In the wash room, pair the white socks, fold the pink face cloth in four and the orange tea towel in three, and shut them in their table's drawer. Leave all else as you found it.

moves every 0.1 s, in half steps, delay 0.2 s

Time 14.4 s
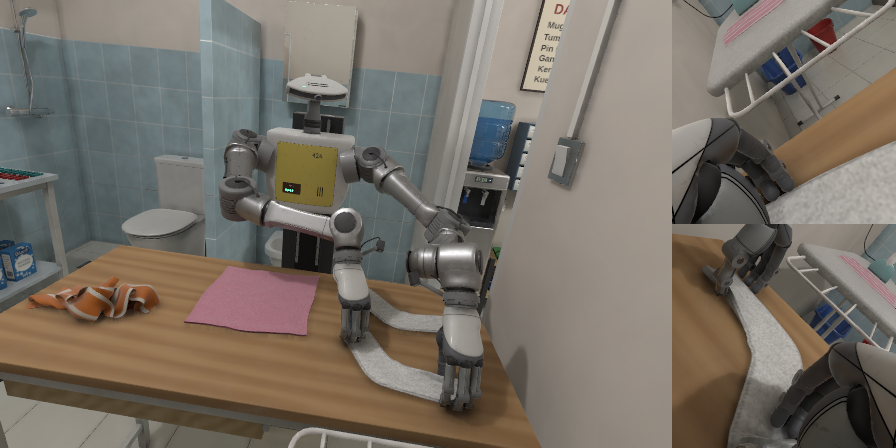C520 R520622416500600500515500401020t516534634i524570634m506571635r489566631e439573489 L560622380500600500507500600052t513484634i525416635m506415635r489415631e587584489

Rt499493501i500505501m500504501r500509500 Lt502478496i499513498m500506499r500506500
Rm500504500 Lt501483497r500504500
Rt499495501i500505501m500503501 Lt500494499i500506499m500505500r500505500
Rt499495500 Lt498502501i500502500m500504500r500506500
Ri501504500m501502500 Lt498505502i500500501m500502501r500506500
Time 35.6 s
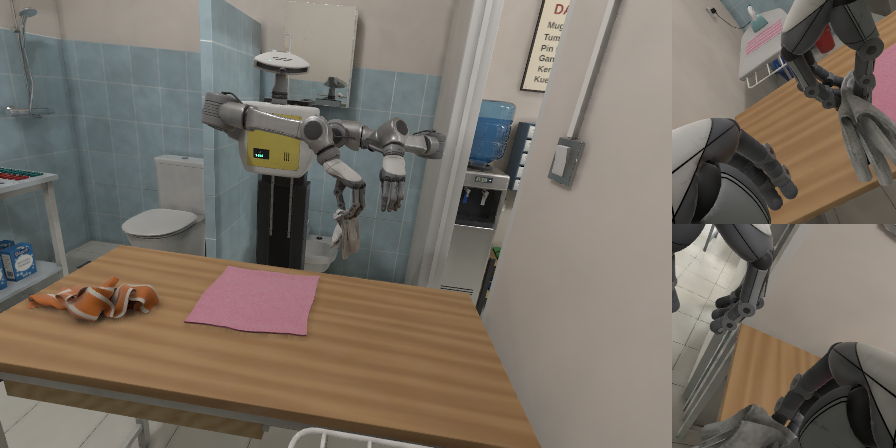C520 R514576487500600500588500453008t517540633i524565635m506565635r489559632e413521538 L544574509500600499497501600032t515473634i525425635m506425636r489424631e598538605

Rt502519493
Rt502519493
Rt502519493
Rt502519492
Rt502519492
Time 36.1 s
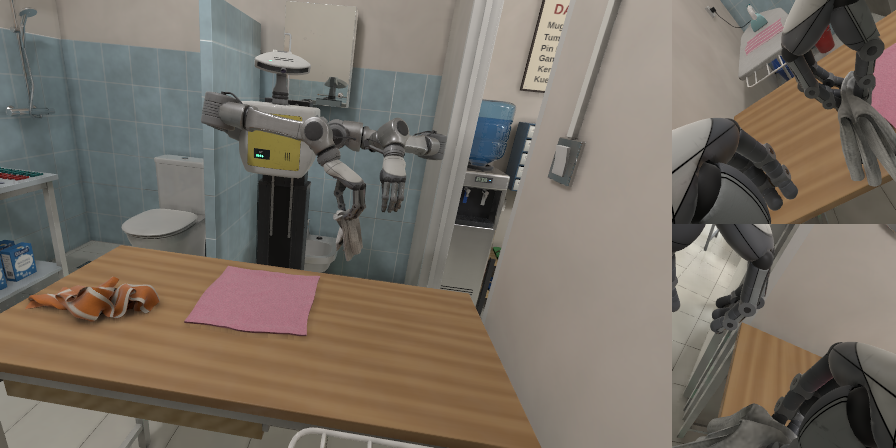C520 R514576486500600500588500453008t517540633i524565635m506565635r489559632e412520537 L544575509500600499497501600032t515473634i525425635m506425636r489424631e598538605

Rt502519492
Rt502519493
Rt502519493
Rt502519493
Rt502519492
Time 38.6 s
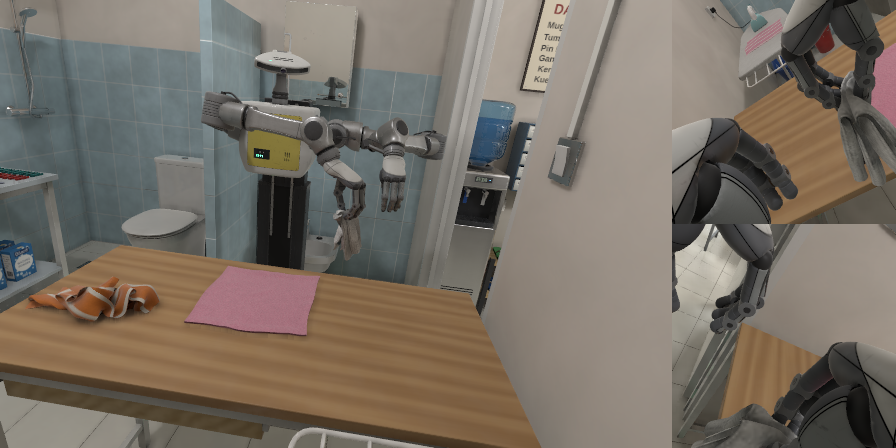C520 R514577486500600500588500453008t517540633i524565635m506565635r489559632e412520537 L544575509500600499497501600032t515473634i525425635m506425636r489424631e598538605

Rt502519493
Rt502519493
R473498505500498500500t502519493
R433496505500494500500t502519492
R400494505500492500500t502519492
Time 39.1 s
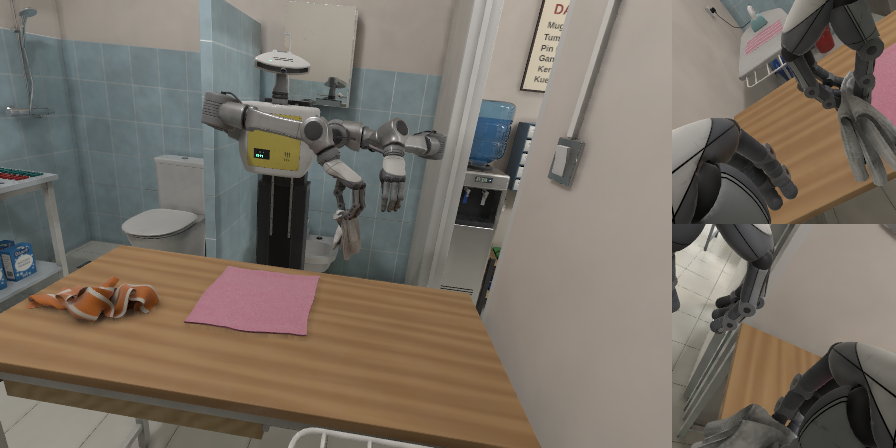C520 R513577486500600500589500454008t517540633i524565635m506565635r489559632e410520537 L544575509500600499497501600032t515473634i525425635m506425636r489424631e598538605

R388494506500492500500t502519492e393494488
R387496507500492500500t502519493e397496492
R392496507502492501500t502519493e402498499
R394496508502492501500t502519493e404502505 L478506500
R395496506502492501500t502519493e405500512 L436520493498504499500
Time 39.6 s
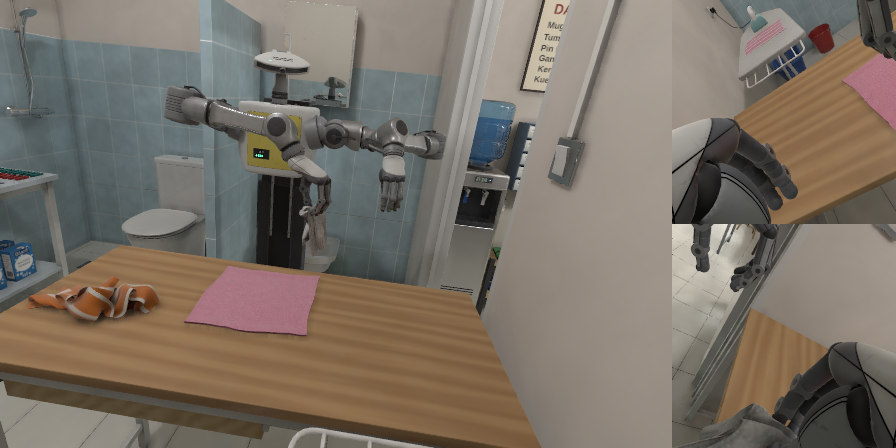C520 R485576487500600499592500460008t517540633i524565635m506565635r489559632e381519534 L544575509500600499497501600032t515473634i525425635m506425636r489424631e598538605

R391496505502490501500t502519492e408502515 L405530489496506500500e487524427
R389496504502490501500t502519492e413504520 L397534488496506500500e474570412
R391496505502492501500t502519492e415502523 L395534487496508500500
R392494507502492501500t502519493 L394532489496508500500
R392496507500490500500t502519493 L394532489496508503500
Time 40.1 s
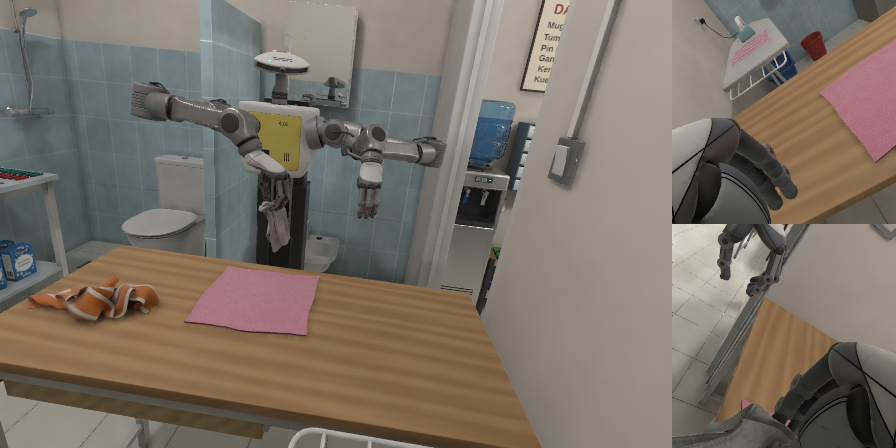C520 R457576488500600500594500467008t517541633i524565635m506565635r489559632e356519539 L522583505501600497502503600032t515473634i525425635m506425636r489424631e593548586

R390496506500490500500t502519493 L394532489496508503500
R390496506502492501500t502519493e430506535 L395534491496506500500
R392496507502492501500t502519492e436504536 L396536494496506500500
R393494506500492500500t502519492e436506540 L397538497496508500500
R393496506502492501500t502519492e444510537 L399540502496508500500
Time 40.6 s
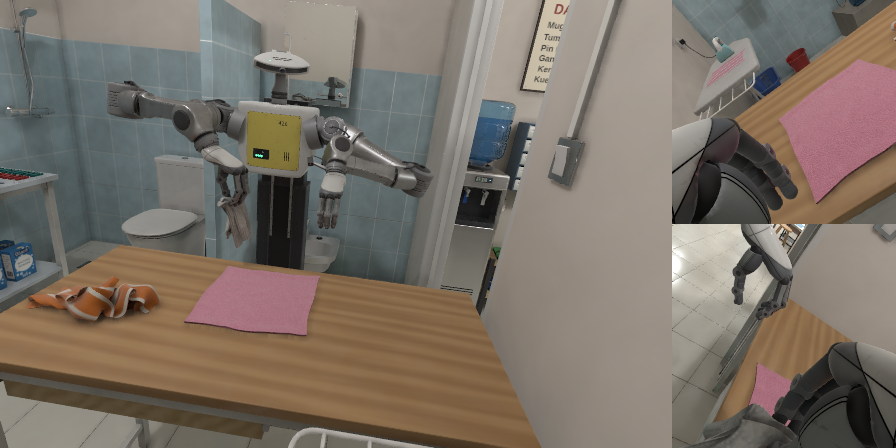C520 R429575489500600499597499474008t517541633i524565635m506565635r489559631e335520548 L494592502500600493508507599032t515473634i525425635m506425636r489424631e576569564

R392496507502490501500t502519493e449510537 L399542511492506503500
R392496507502490501500t502519493e453508537 L402544519487506505500
R393494506500492500500t502519493e454508540 L405546525480504504500
R393496506500492500500t502519492e460508536 L407548530480504504500
R393496506501490503500t502519492e465508536 L409552536480504504500
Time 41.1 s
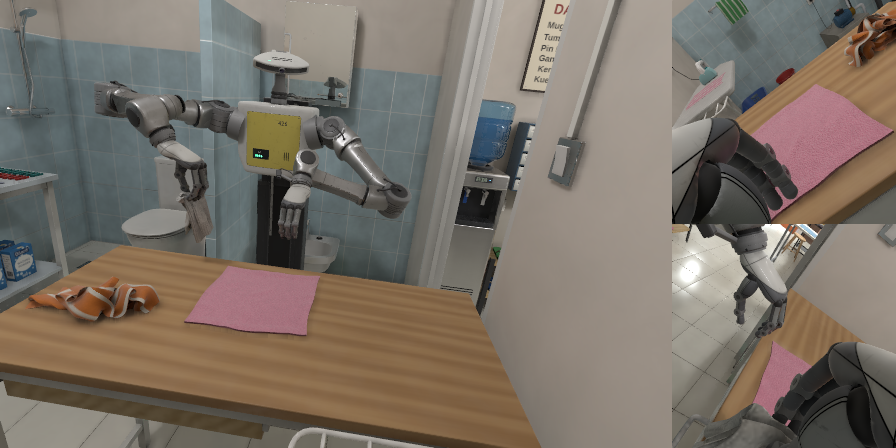C520 R401574491501600500598499481008t517541633i524565635m506565635r489559631e319522560 L467604504497599483514517598032t515473634i525425635m506425636r489424631e555586554

R393496506501492503500t502519492e468508533 L410552538480504504500
R420496505502494501500t502519492e480502523 L412552539480506504500
R462496504500496500500t502519493 L414552540480506504500
R493498501t502519493 L416554539480504504500
Rt502519493 L417550538482504505500e433542519
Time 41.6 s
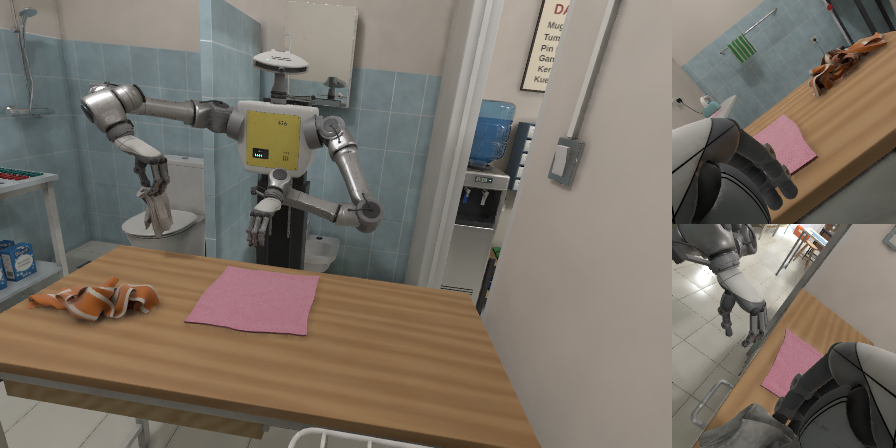C520 R378574492501600500599499487007t517541633i524565635m506565635r489559631e311523568 L443618513494594466517535592032t515473634i525425635m506425636r489424631e535603556

Rt502519492 L428544534485504504500e444530515
Rt502519492 L447532526488504503500e462520510
Rt502519492 L470520516492502503500
Rt502519492 L490506506
Rt502519492
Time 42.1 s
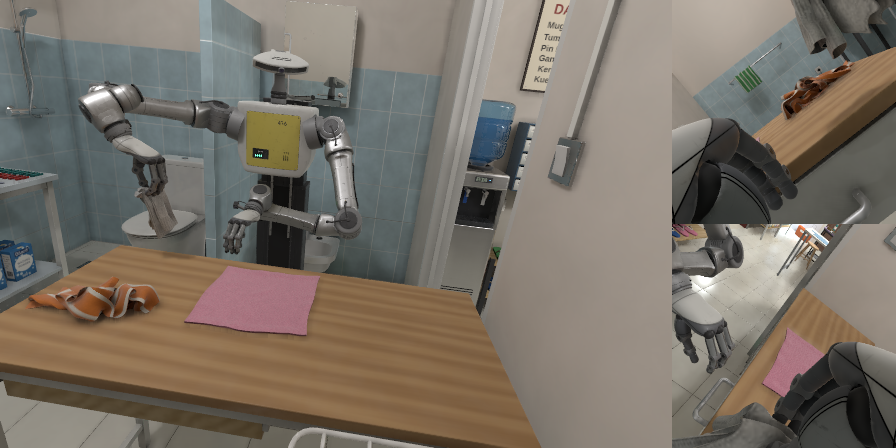C520 R378574491500600500599500488007t517541633i524565635m506565635r489559631e312523568 L426628520491588454518547586032t515473634i525425635m506425636r489424631e522611560

Rt502519492
Rt502519493
Rt502519493
Rt502519492
R505498503t502519492i499487495 L504498500
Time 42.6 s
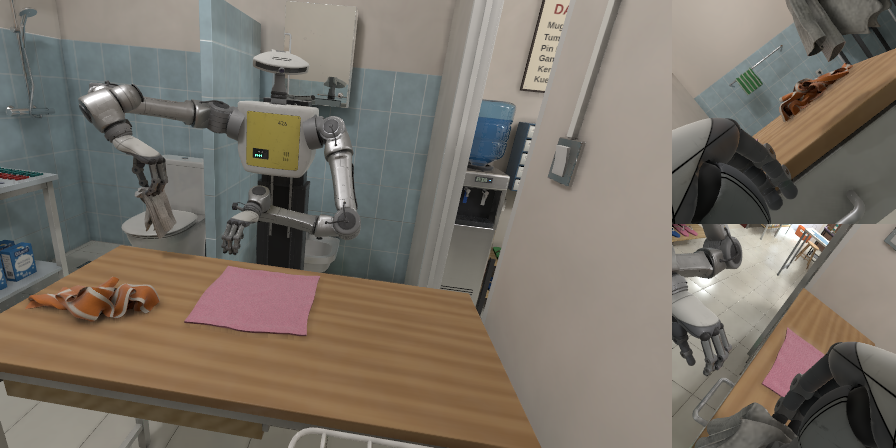C520 R378574491500600500599500488008t517541633i524565635m506565635r489559631e312523568 L425628520490588454518547586032t515473634i525425635m506425636r489424631e522611560

Rt502519492
Rt502519492
Rt502519493
Rt502519493
Rt502519493
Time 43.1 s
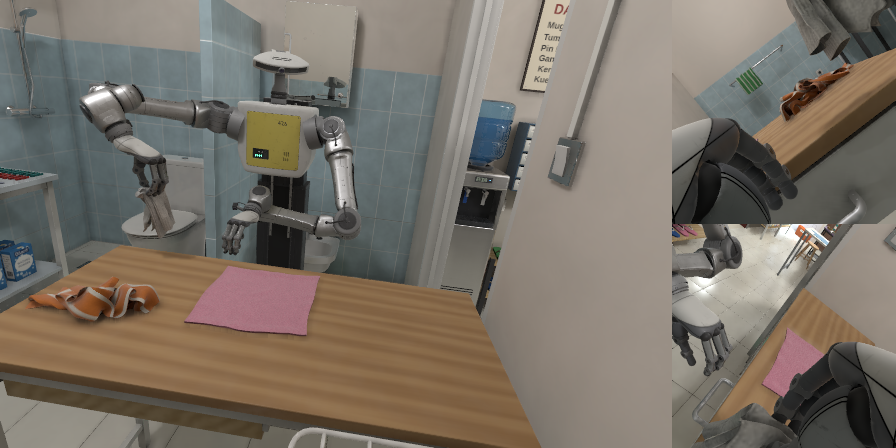C520 R378574491500600500599500488007t517541633i525565635m506565635r489559631e312523568 L426628520490588454518547586032t515473634i525425635m506425636r489424631e522611560

Rt502519492
Rt502519492
Rt502519492
Rt502519493
Rt502519493
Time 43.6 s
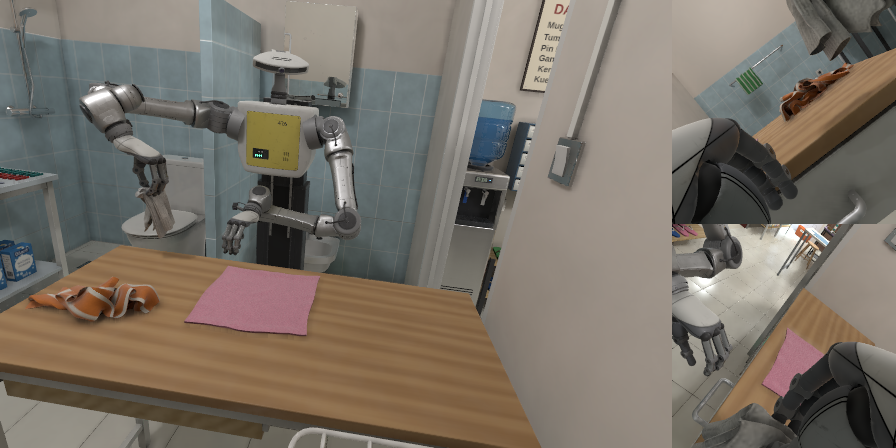C520 R378574491500600500599500488007t517541633i525565635m506565635r489559631e312523568 L426628520490588454518547586032t515473634i525425635m506425636r489424631e522611560

Rt502519493
Rt502519492
Rt502519492
Rt502519492
Rt502519492
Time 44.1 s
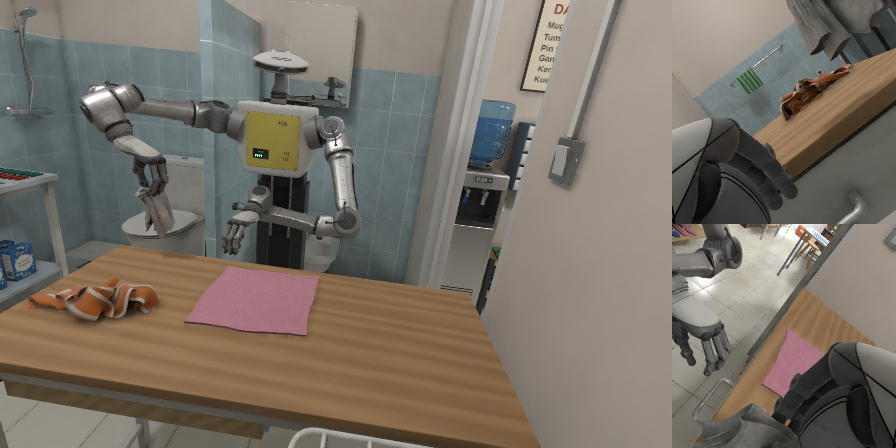C520 R378574491500600500599500488007t517541633i525565635m506565635r489559631e312523568 L426628520490588454518547586032t515473634i525425635m506425636r489424631e522611560

Rt502519493
Rt502519493
Rt502519493
Rt502519492
Rt502519492
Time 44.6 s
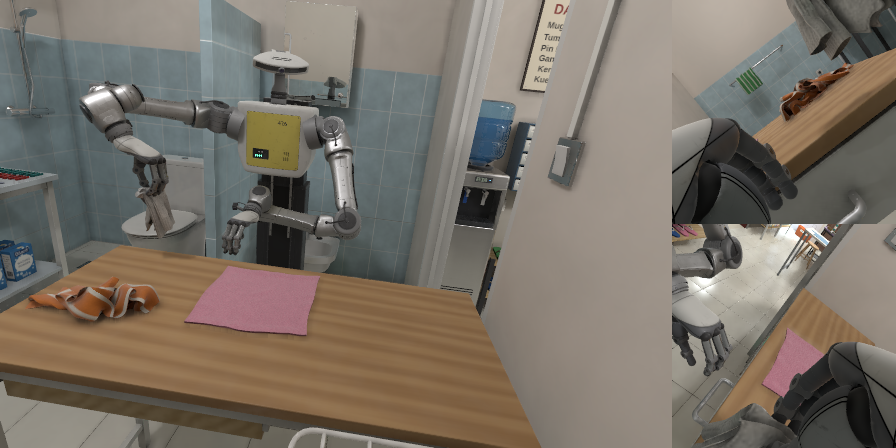C520 R378574491500600500599500488007t517541633i525564635m506565635r489559631e312523568 L426628520490588454518547586032t515473634i525425635m506425636r489424631e522611560

Rt502519492
Rt502519492
Rt502519493
Rt502519493
Rt502519493
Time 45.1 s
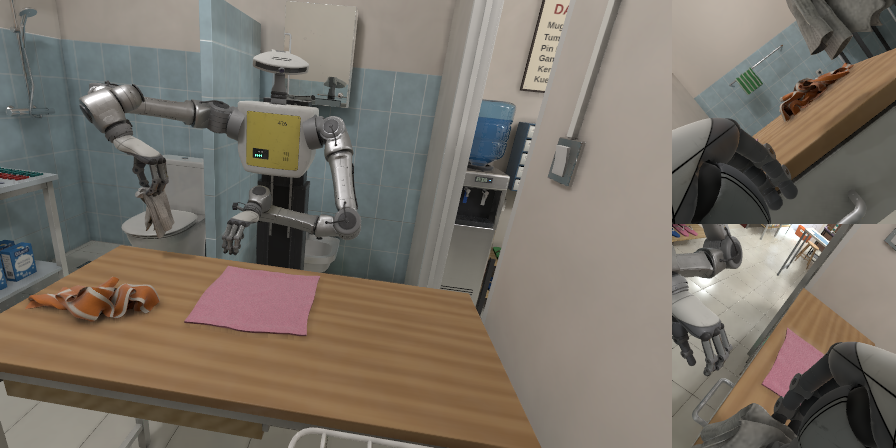C520 R378574491500600500599500488007t517541633i525564635m506565635r489559631e312523568 L426628520490588454518547586032t515473634i525425635m506425636r489424631e522611560

Rt502519492
Rt502519492
Rt502519492
Rt502519493
Rt502519493
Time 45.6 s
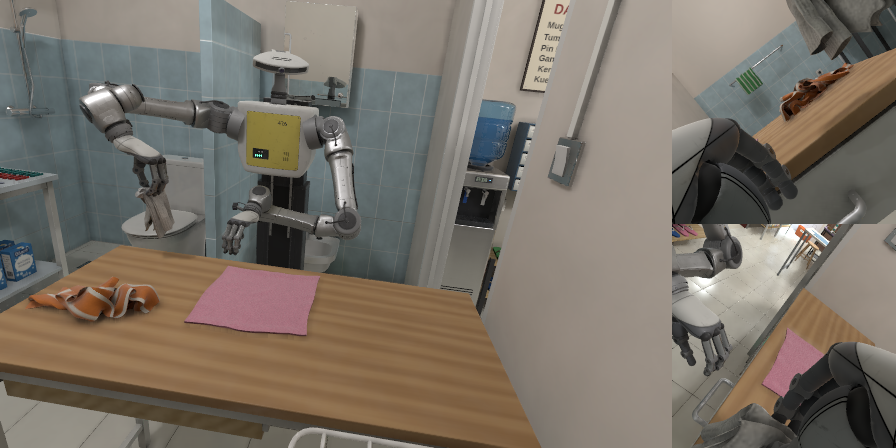C520 R378574491500600500599500488007t517541633i525565635m506565635r489559631e312523568 L426628520490588454518547586032t515473634i525425635m506425636r489424631e522611560

Rt502519493
Rt502519492
Rt502519492
Rt502519492
Rt502519492
Rt502519493
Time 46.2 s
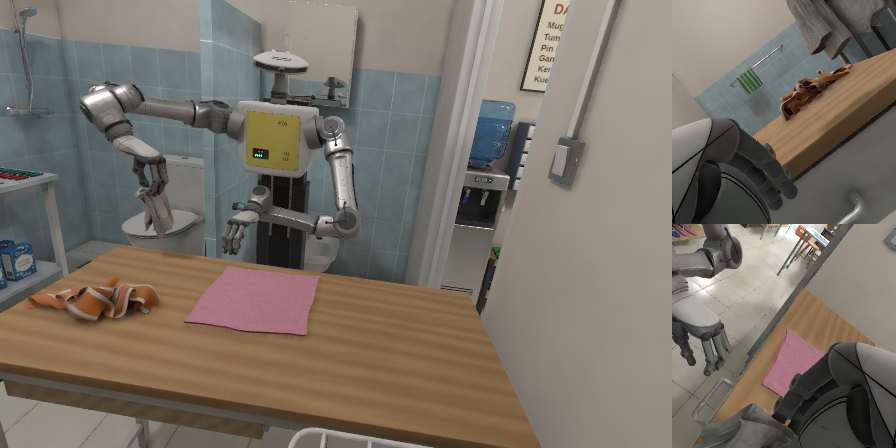C520 R378574491500600500599500488007t517541633i525564635m506565635r489559631e312523568 L426628520490588454518547586032t515473634i525425635m506425636r489424631e522611560

Rt502519493
Rt502519493
Rt502519492
Rt502519492
Rt502519492
Rt502519492
Rt502519493
Rt502519493
Rt502519493
Rt502519492
Rt502519492
Rt502519492
Rt502519493
Rt502519493 L502500501
Rt502519493 L502524487
Rt502519492 L501562465e511498501
Rt502519492 L499582453e509498500
Rt502519492 L499582453e503500499
Rt502519492 L500566464
Rt502519493 L500546478m500501500
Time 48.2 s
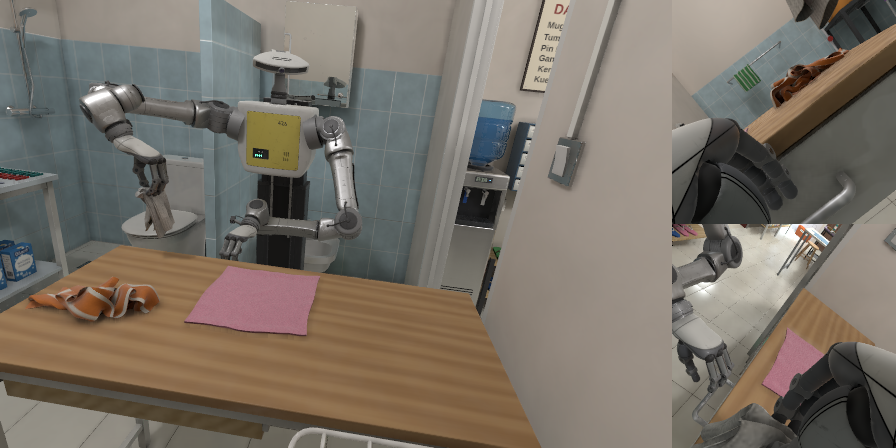C520 R378574491500600500599500488007t517541633i525564635m506565635r489559631e312523568 L425644511491588454518547586032t515473634i525425635m506425636r489424631e523611561

Rt502519493 L500524487r500503500
Rt502519493 L501508494t501492498i499504499m500503499r500506500
Rt502519492 L502502496t501483496i499509498m500504499r500505500
Rt502519492 L502500496t503473492i499515496m500506498r500504500
Rt502519492 L500500496t501479493r500503500
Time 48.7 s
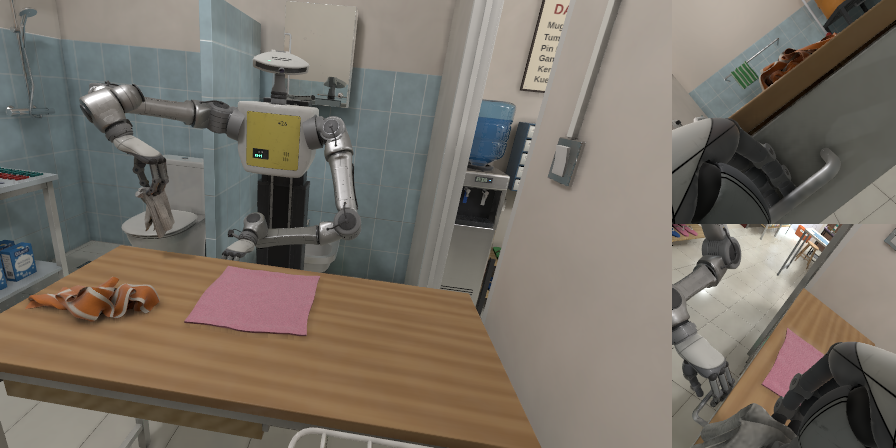C520 R378574492500600499599500488007t517541633i525564635m506565635r489559631e312523568 L425650507490588454518547586021t516466632i524429634m506430634r489429631e522612561

Rt502519492 Lt501482493i499511497m500506498r500504500
Rt502519493 L501498498t500486494i499510497
Rt502519493 L502496496t500486494
Rt502519493 Lt500484493i499511497m500504500r500502500
Rt502519492 L500494496t501483492r500504500
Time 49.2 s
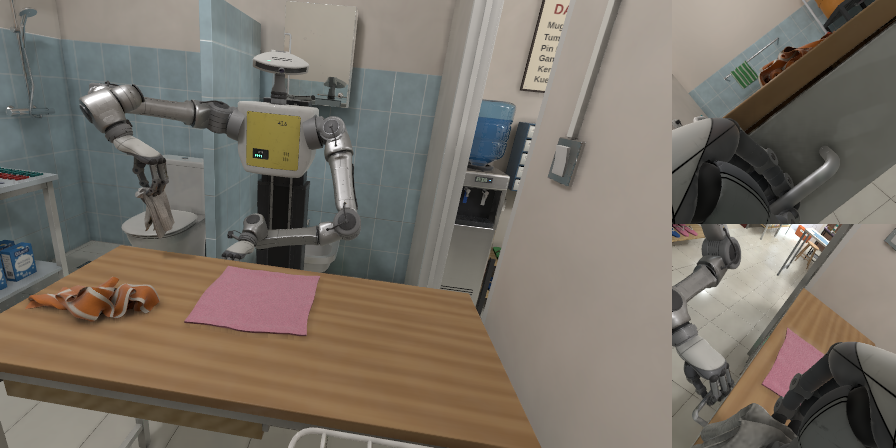C520 R378574491500600500599500488007t517541633i525564635m506565635r489559631e312523568 L425651506490588454518547586000t519452629i524439632m506438632r489434631e522612561

Rt502519492 Lt501482492i498511496m500505499r500505500
Rt502519492 L500492496t501480491i498511496m500504499r500505500
Rt502519493 Lt501480491i498511496m500504499
Rt502519493 Lt501480491i499512496r500502500
Rt502519493 L502492510t501478490i499512495m500503500r500502500
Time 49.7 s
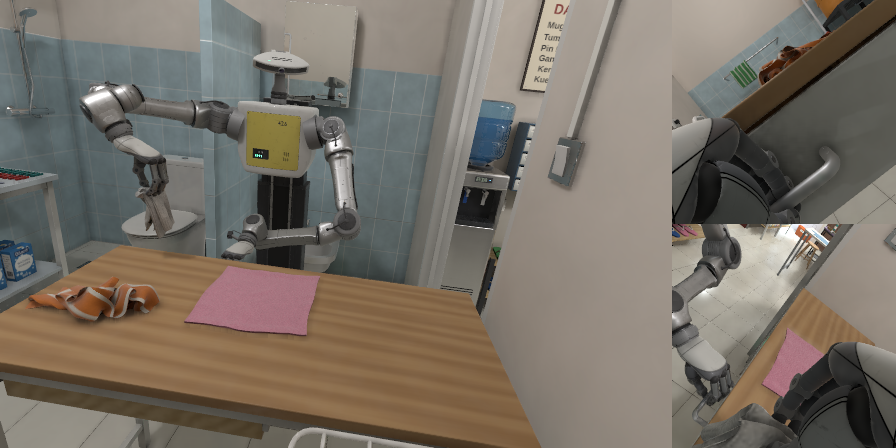C520 R378574491500600500599500488007t517541633i525564635m506565635r489559631e312523568 L425651506490588454518547586000t518452630i523442633m506443632r489440631e522612561

Rt502519492 L506492529t502478490i499513495r500502500e506502505
Rt502519492 L508494557t501479490i497515494m499504499r500502500e510508516
Rt502519492 L511492588t501480490i496519492m499507497r500506498e514518531
Rt502519492 L512490604500502500500t501481490i496521491e513526542
Rt502519493 L513492606t501481490e511526546
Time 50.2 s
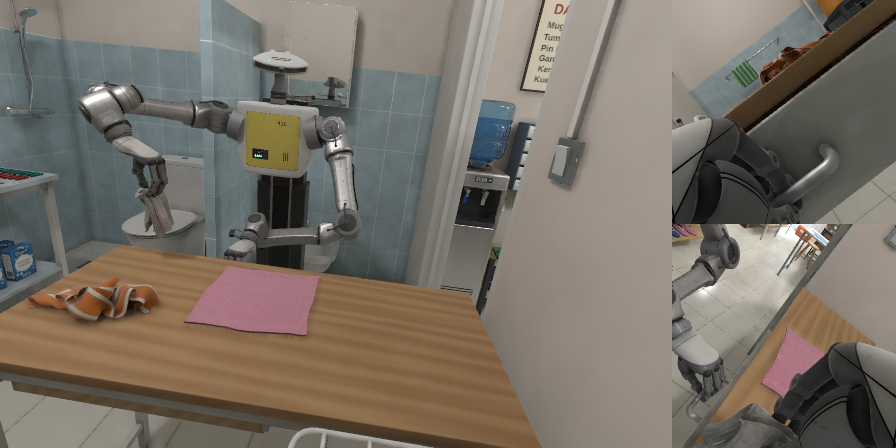C520 R378574491500600500599500488007t517541633i525564635m506565635r489559631e312522568 L426651515491588454518547587000t519449630i523438635m506443633r489441632e524614565

Rt502519493 L513492606t501480490e509524546
Rt502519493 L513492606t501480490e508524548
Rt502519492 L513492606t501479490e505526549
Rt502519492 L515492607t500479489e503524553
Rt502519492 L515492607t500479489i499521491e502524555
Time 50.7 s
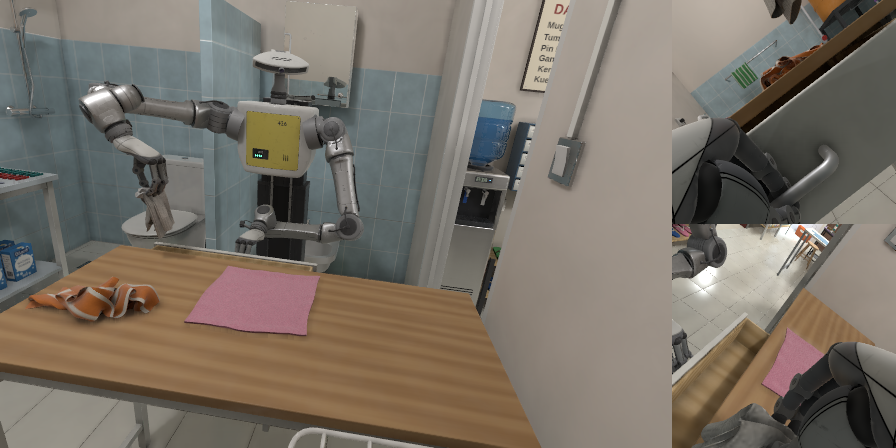C520 R378574491500600500599500488007t517541633i525564635m506565635r489559631e312523568 L429651541490588454519547586000t519449631i522439635m506444633r489443631e526621577

Rt502519493 L513492606t500479489e500522555
Rt502519493 L513492606t500479489e499522557
Rt502519493 L512492608t500478488i491517492m500504498r500502500e503524580
Rt502519492 L511492605t501477488r500501500e506524592
Rt502519492 L512492604t501477488i492519491e510518603
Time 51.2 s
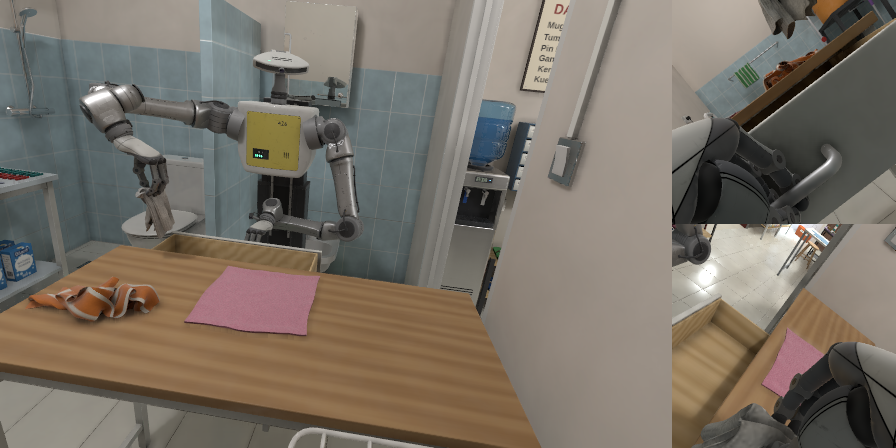C520 R379574491500600500599500488007t517541633i525564635m506565635r489559631e312523568 L433651567491588454518547587000t519450631i529441635m506446632r489445631e527627594

Rt502519492 L510490589t501478488i497521490m500505498r500504499e511512592
Rt502519492 L509490569t501478488
Rt502519493 L503490544t501478488r500503499
Rt502519493 Lt501477488r500503499
Rt502519493 Lt501477488
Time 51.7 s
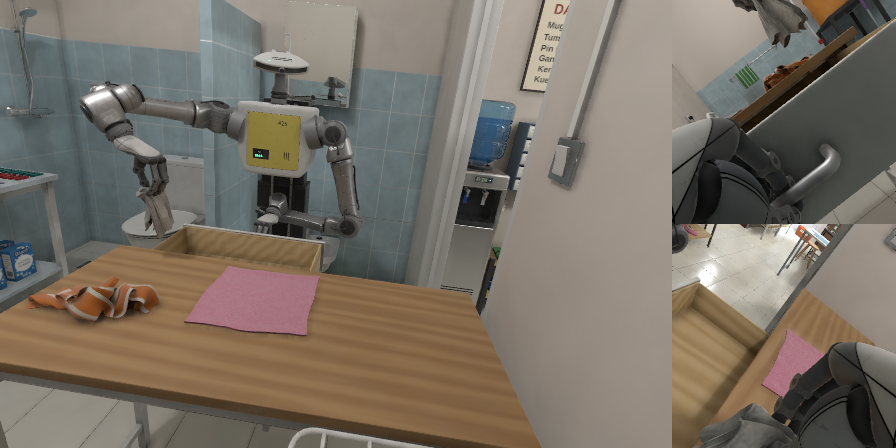C520 R378574491500600500599500488007t517541633i525564635m506565635r489559631e312523568 L435651585491588454518547587000t519449631i525440635m506446633r489444632e529630613

Rt502519492 L500490509t501477488
Rt502519492 Lt501477488
Rt502519492 Lt501477488i496521490r500504499
Rt502519492 Lt501477488
Rt502519493 Lt501477488
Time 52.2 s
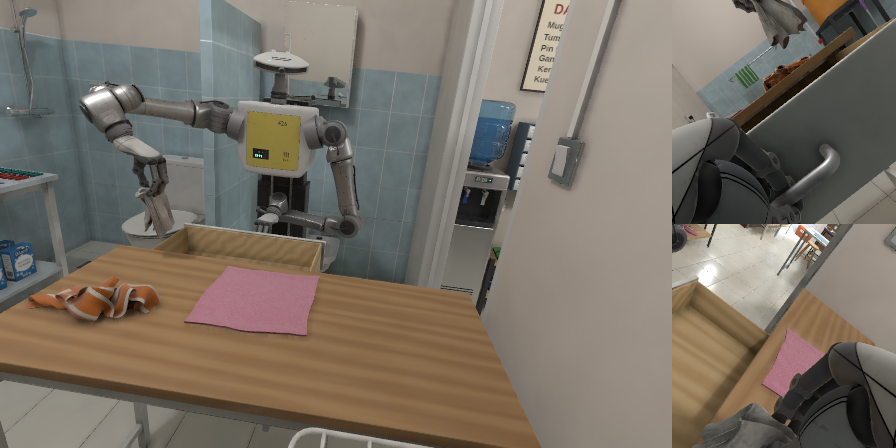C520 R378574491500600500599500488007t517541633i525564635m506565635r489559631e312523568 L435651585491589454518547587000t519449631i525440635m506446633r488444632e529630613

Rt502519493 Lt501477487r501501499
Rt502519493 Lt500477487
Rt502519492 Lt500477487
Rt502519492 Lt500477488r500504498
Rt502519492 Lt500477488
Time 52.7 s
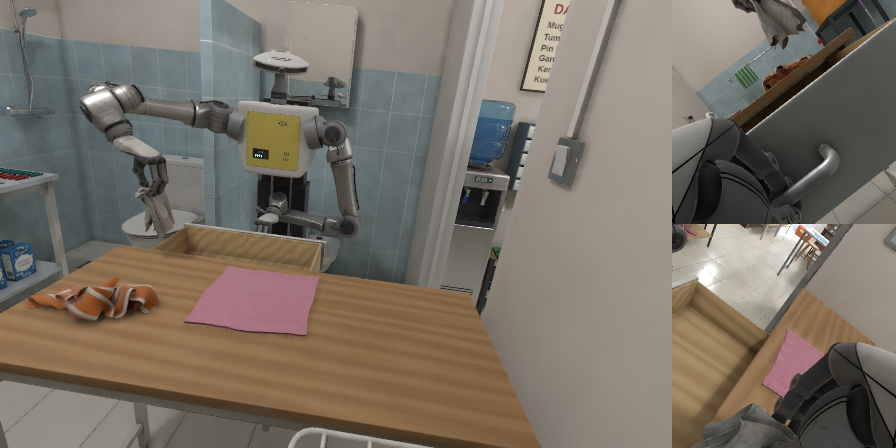C520 R378574491500600500599500488007t517541633i525564635m506565635r489559631e312523568 L435651585491589454519546587000t519449631i524440635m506446633r489444632e529630613

Rt502519493 Lt500477488r500503499
Rt502519493 Lt500477488
Rt502519493 Lt500477488
Rt502519492 Lt500477488
Rt502519492 Lt500477487
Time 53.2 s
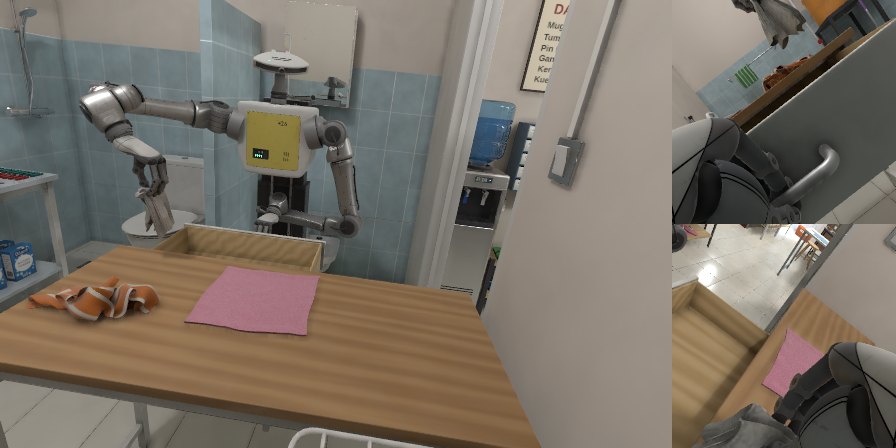C520 R378574491500600500599500488007t517541633i525564635m506565635r489559631e312523568 L435651585491589454519546587000t519449631i524440635m506446633r489444632e529630613

Rt502519492 Lt500477487
Rt502519492 Lt500477488
Rt502519493 Lt500477488
Rt502519493 Lt500477488i497522490
Rt502519493 Lt499477488
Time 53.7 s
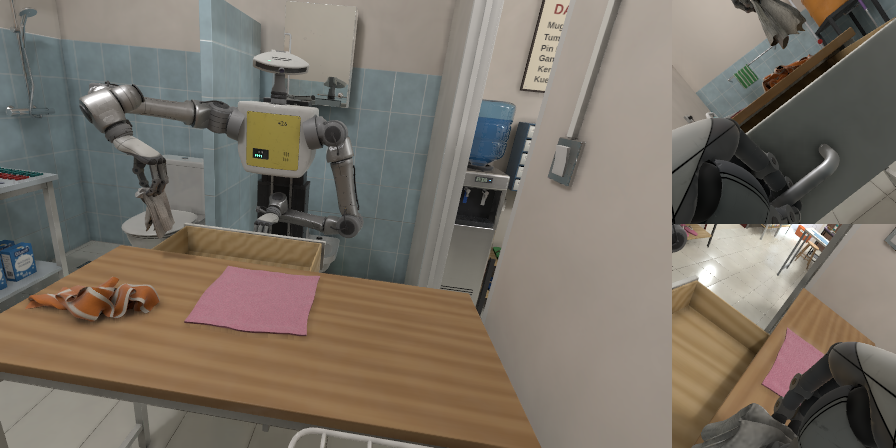C520 R378574491500600500599500488007t517541633i525564635m506565635r489559631e312523568 L435651585491589454519546587000t519449631i524440635m506446633r489444632e529630613

Rt502519492 Lt499487494i498512495m500503499r500502499
Rt502519492 Lt500499499i498501499m500501500r500499500
Rt502519492 L499492506t500500499i498500500m500499500
Rt502519492 L500492504t500500499i499500500
Rt502519493 L501492503t500499500
Rt502519493 Lt500499500
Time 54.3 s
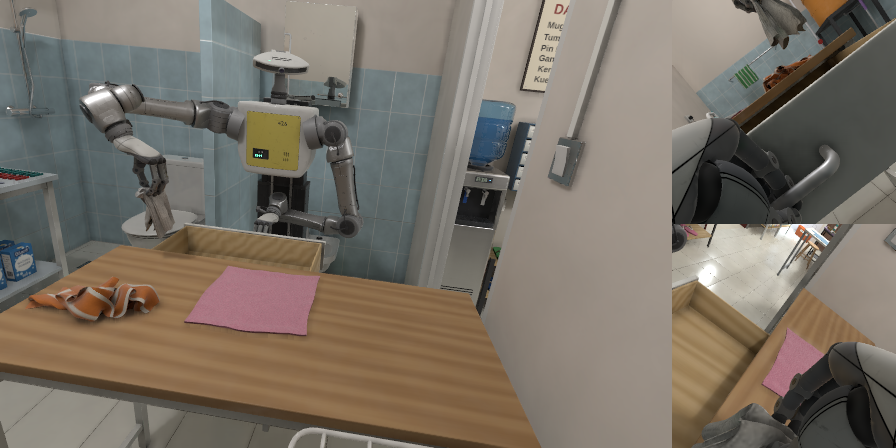C520 R378574491500600500599500488007t517541633i525564635m506565635r489559631e312523568 L435651585491588454519547587000t518452631i524438636m506445634r489443632e529630613

Rt502519493 L500494500t500502500i500498499m500497499r500497500
Rt502519492 Lt498509501i500492499m500490500r500491500
Rt502519492 L502496501t499506500i500496499m500493500r500494499
Rt502519492 L503498499t498509501i500495500m500491501r500492499
Rt502519493 L502486496t499507501i501497501m500494502r500495499
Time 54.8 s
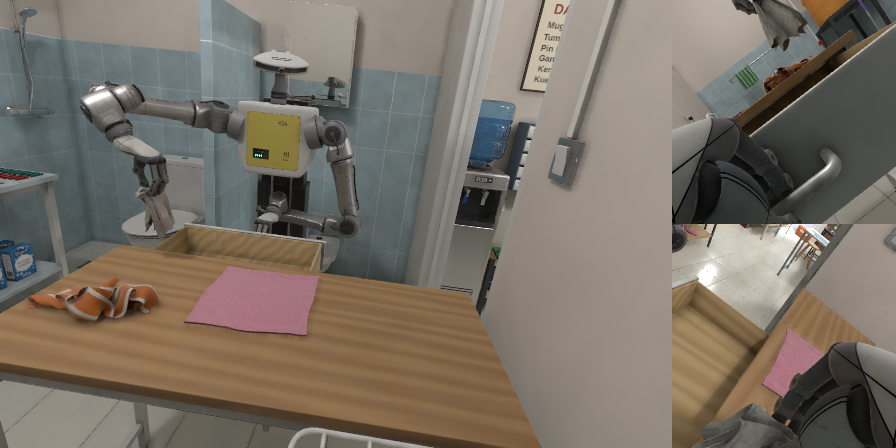C520 R378574491500600500599500488007t517541633i525564635m506565635r489559631e312523568 L434650585490588454519547586008t517459632i524433634m506438633r489436632e529630613

Rt502519493 L502458496t498509502i501494501m500488502r500492500e497502516
Rt502519493 L502438496495500502500t499506501r500495500e495504529
Rt502519492 L500434496482500505500t499507501i500495500m500483502r500495500e495502515
Rt502519492 L501438494472500507500t500503500i500498500m501487502r500498500e495500493
Rt502519492 L502440492465500508500t499504500i500497500m501484503r500495500e494500477
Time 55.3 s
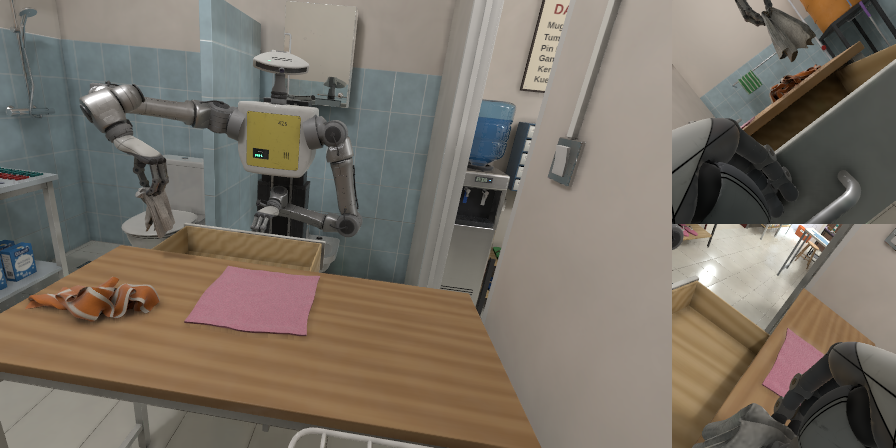C520 R378574492500600500599500488007t517541633i525564635m506565635r489559631e312523568 L434640585489585449518552583024t515469634i525427635m506433633r489429631e528630617

Rt502519492 L502446483465500508500r500498500e494500466
Rt502519493 L500448469468500507500i500499500m500499500r500498500e497496456
Rt502519493 L499452446476500504500t500503500i500498500m500504499r500497500e498492445
Rt502519493 L497464419495500502500i500499500e498492439
Rt502519492 L496474398509500500500t499504500i500498500m500502500r500496500e498490435
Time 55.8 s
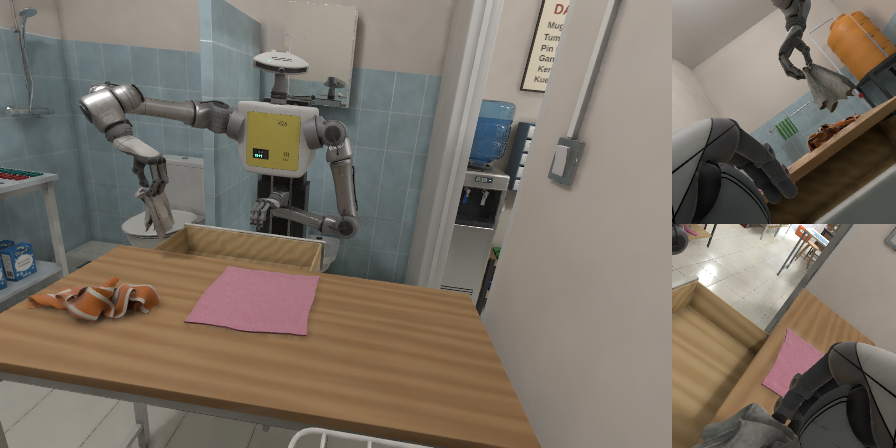C520 R378574491500600500599500488007t517541633i525564635m506565635r489559631e312523568 L434624576485567427514574566036t515473634i525424635m507420636r489424631e527629607

Rt502519492 L495478391512500497500r500498500e497486434
Rt502519492 L498480390512500497500t499503500i500497500m500498500r500497500e498482432
Rt502519493 L498480390512500497500e498480432
Rt502519493 L498480390512500497500t500502500i500498500m500498500r500498500e496478431
Rt502519493 L498480390512500497500t500502500i500498500m499498500r500498500e494476430
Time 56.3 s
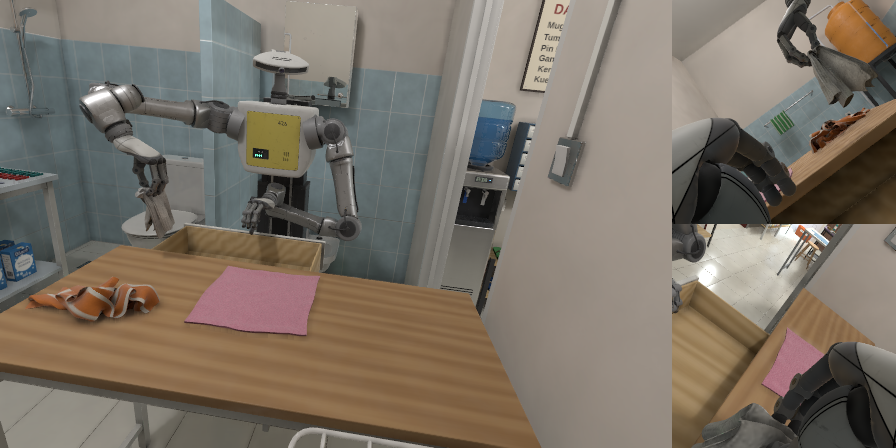C520 R378574491500600500599500488007t517541633i525564635m506565635r489559631e312523568 L433619547486575435516566573041t514478634i525420635m507420635r489419631e526626590

Rt502519492 L502480392512500497500t500502500i500498500m499498500r500498500e498472432
Rt502519492 L511480392514500498500t500503500i500498500m500497500r500498500e506466434
Rt502519492 L527482395514498498500i500498500e518462440
Rt502519492 L545482399519496498500r500499500e531460446
Rt502519493 L559482406521496499500r500499500e539458452
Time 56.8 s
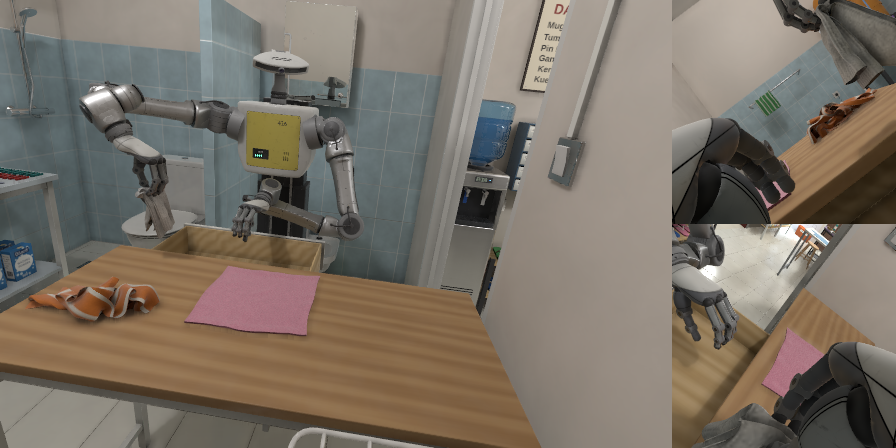C520 R378574491500600500599500488007t517541633i525564635m506565635r489559631e312523568 L434615518489583445517556581048t513481634i525418635m507417636r489417631e527618572

Rt502519493 L566482410521496497500e545456457
R518498518500498500500t502519493 L571484410520496496500t500501500i500499500r500499500e544452459
R547500550500492500500t502519492 L571484410520494496500e542450460
R572502575500488500500t502519492 L570486412520494496500e537448460
R581500584500488500500t502519492 L570484412520494496500e534446461
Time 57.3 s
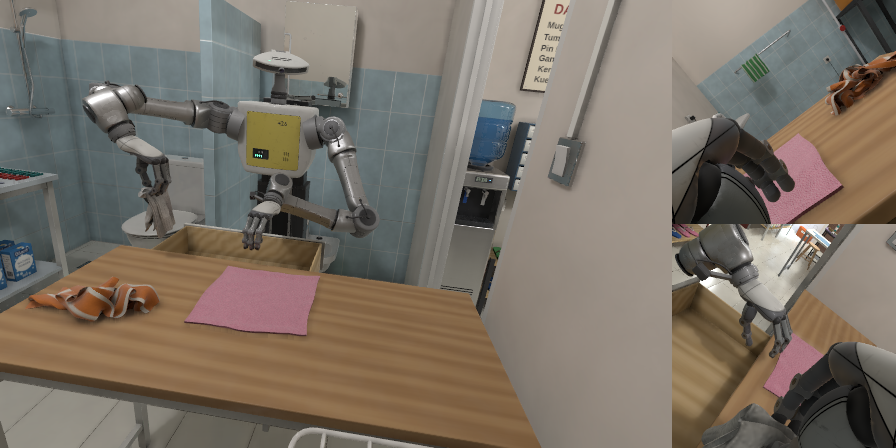C520 R383575496500600500599500490007t517541633i525564635m506565635r489559631e311522569 L451612494493592463515538591049t513482634i525416635m507417636r489416631e538606561

R581502584500488500500t502519493 L571484410520496496500m500499500r500499500
R581502584501488498500t502519493 L569484409521496499500
R581502584503488499500t502519493 L569484409521494499500t500501500i500499500
R581502584503488499500t502519492 L568484411520494496500
R581504584501488498500t502519492e520496477 L568484411520496496500m500499500
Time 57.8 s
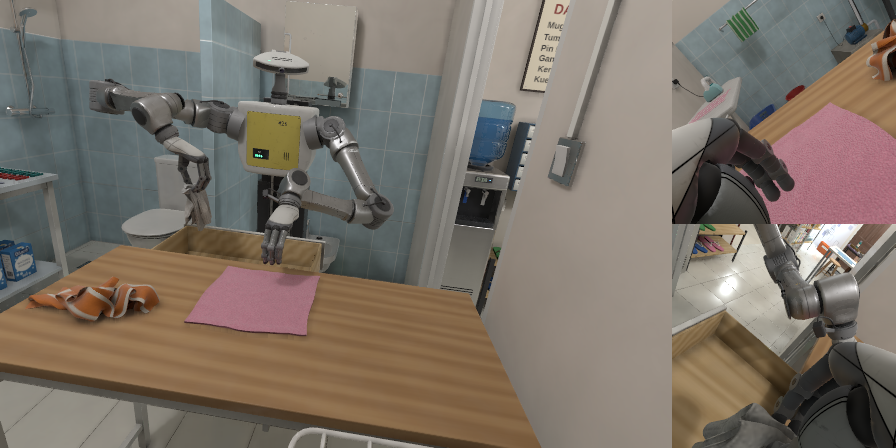C520 R404575518500600499600500501007t517541633i525564635m506565635r489559631e311521569 L469608470496598481512519597050t513482634i525416635m507416636r489415631e545591551

R581504584501488498500t502519492e525494472 L570486412520496496500
R581504584501488498500t502519492e533500465 L564486420517496497500
R580504583501486498500t502519493e536500462 L549490437512496497500
R576514582500486500500t502519493e544512455 L534494459508496497500
R574532576500486500500t502519493e549526450 L515496483
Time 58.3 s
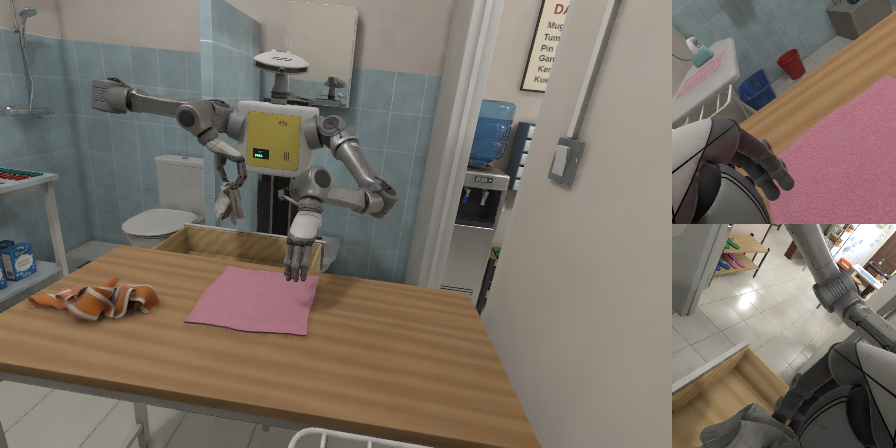C520 R426577539500600500599500512007t517541633i525565635m506565635r489559631e318519562 L485605449499600499509501600052t513483634i525415635m507415636r489415631e544577541

R562558564501488498500t502519492
R543584543501490498500t502519492
R526602524501494498500t502519492
R514610509499494497500t502519492
R510612503t502519493
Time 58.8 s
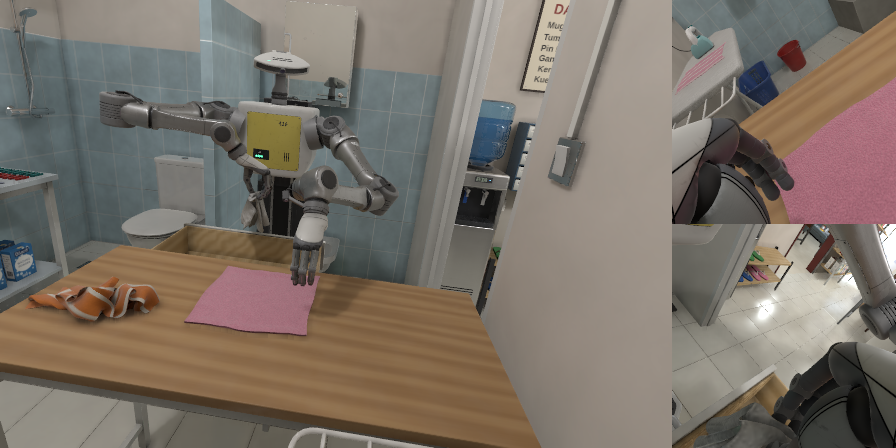C520 R440594553499600500598501522007t517541633i525565635m506565635r489559631e330533551 L488605446500600500508500600052t513483634i525415635m507415636r489415631e544576540

R514612498498496499500t502519493
R526610497498494504500t502519493
R541604498497496510500t502519492
R556596494496498513500t502519492
R571586492494500517500t502519492
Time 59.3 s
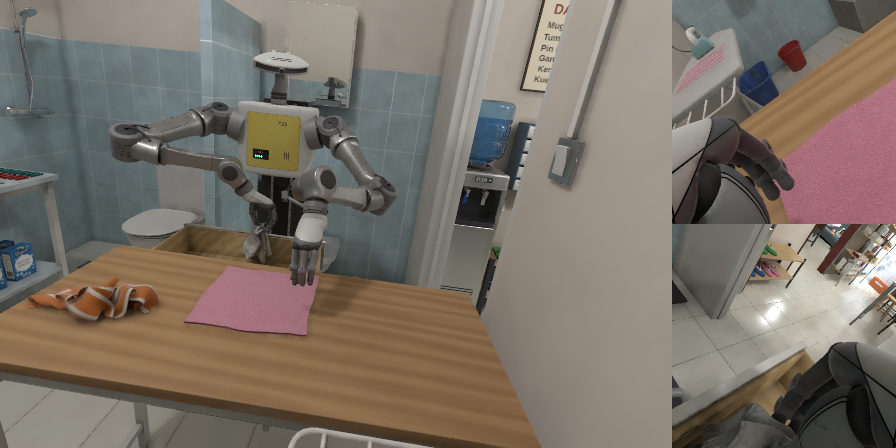C520 R446624553497600500597503526007t517541633i525565635m506565635r489559631e339557548 L487605446500600500508500600052t513483634i525415635m507415636r489415631e544576540

R580580492493500519500t502519492
R586576493491500518500t502519492
R584566492491500518500t502519493
R575554492494500517500t502519493i498487496
R559540493494500513500t502519493
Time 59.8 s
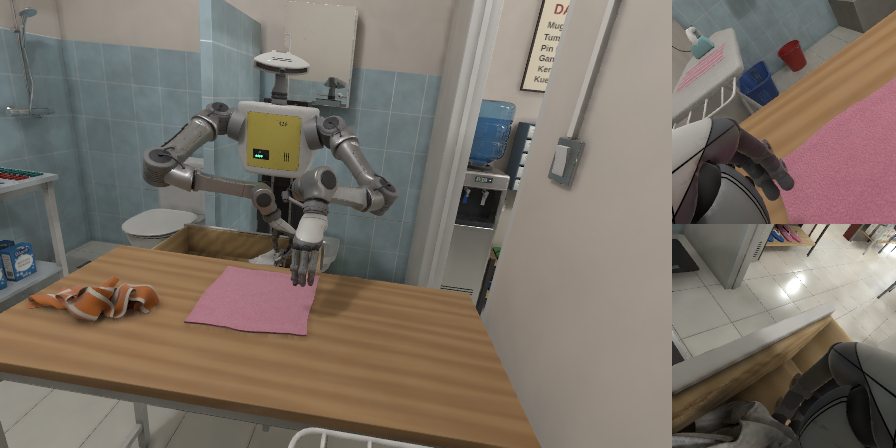C520 R467646550480598495594521525007t517541633i525564635m506564635r489559631e369571542 L488605446500600500508500600052t513483634i525415635m507415636r489415631e544576540

R542526496496500509500t502520492
R526514497497500505500t502520492r500499500
R510506498t502520492i499487495m500493497
Rt502520492
R497498501498500499500t502520492
